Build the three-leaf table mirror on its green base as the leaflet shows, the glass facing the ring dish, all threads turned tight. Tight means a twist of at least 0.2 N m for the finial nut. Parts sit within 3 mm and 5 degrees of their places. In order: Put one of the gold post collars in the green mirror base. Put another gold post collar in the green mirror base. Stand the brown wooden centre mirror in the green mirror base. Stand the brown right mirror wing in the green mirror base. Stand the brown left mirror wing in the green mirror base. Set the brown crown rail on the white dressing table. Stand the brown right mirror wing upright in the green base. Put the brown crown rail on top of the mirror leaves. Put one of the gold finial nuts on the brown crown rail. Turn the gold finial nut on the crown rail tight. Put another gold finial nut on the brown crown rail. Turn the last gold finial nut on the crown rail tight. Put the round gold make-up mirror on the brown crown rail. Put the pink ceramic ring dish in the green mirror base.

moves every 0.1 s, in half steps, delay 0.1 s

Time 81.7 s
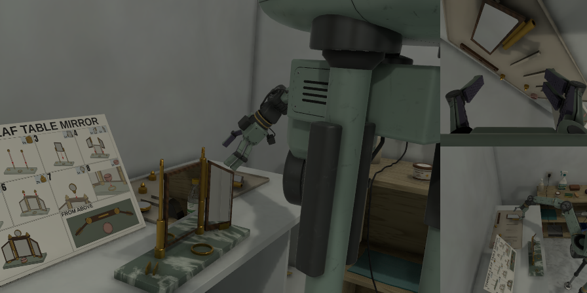C512 R507579590440577522498526404109e571517493

R511550570466576507500e449540530
R512540554475560506500e458532521
R510532536482542504500e469526514
R505518517490524503500
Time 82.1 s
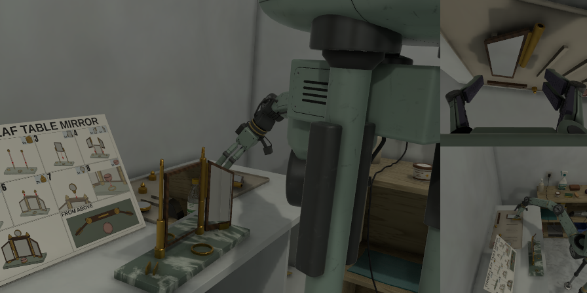C512 R509587603449581531451503413109e562524498

R501508504
hold
hold
R497510503
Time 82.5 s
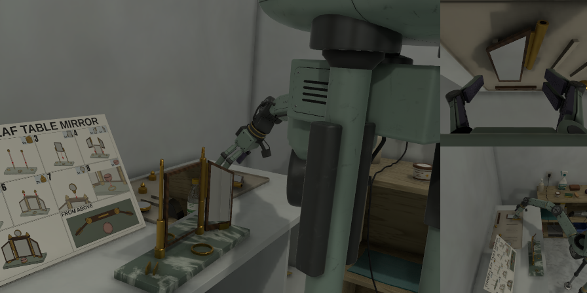C512 R509589604451581532446500416109e561524498

R493518506
R488528510
R485534512501500498500
R486534510
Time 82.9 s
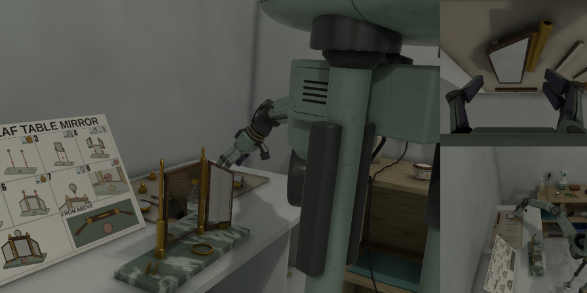C512 R508593606451581532446500416109e558529500

R488530509
R492520505
R494514504500500500475
hold
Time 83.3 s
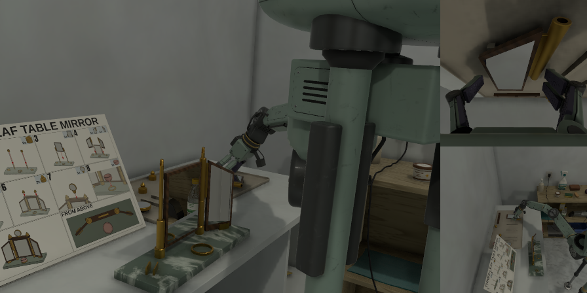C512 R506599607451581532446500416109e555533501

hold
R500500500
hold
hold
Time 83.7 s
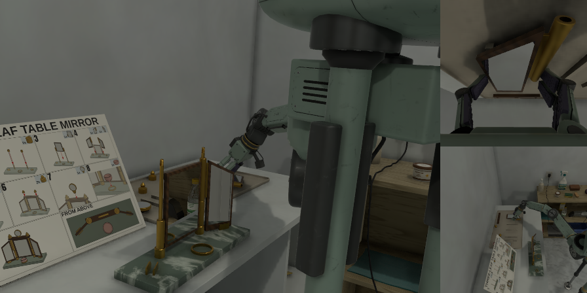C512 R505599607451581532446500416095e554533501

hold
hold
hold
hold
R502488501
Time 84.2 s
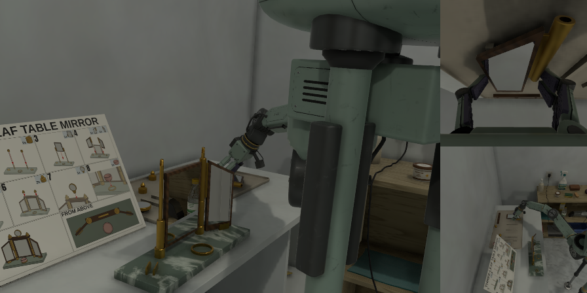C512 R505599607451581532446500416095e554533501

R504474499
R518456496
R538446490
R565448485499498502500
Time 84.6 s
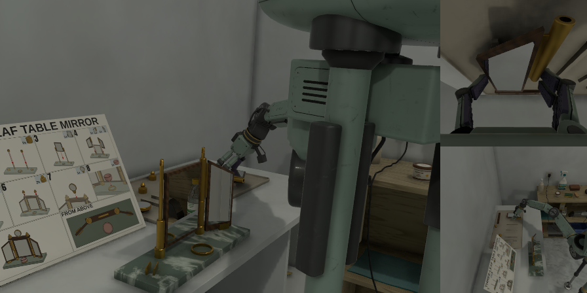C512 R509592607452581532446501416095e558528500

R586454480
R604468476497500501500
R614480474
R621492472497500501500
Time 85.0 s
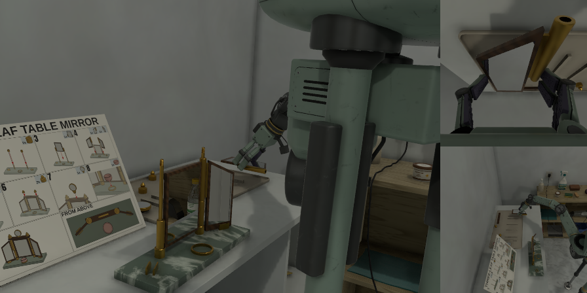C512 R529584602451581531446500416095e572522494

R622500470497498501500
R617508470497498501500
R621516472
R619522471497500501500
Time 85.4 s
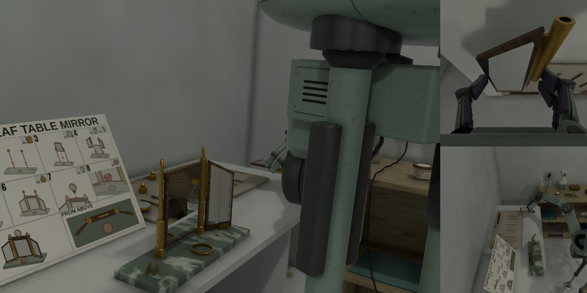C512 R554586596450581530447498416095e585523488

R614526474
R607530475
R596530477498500499500
R570526483
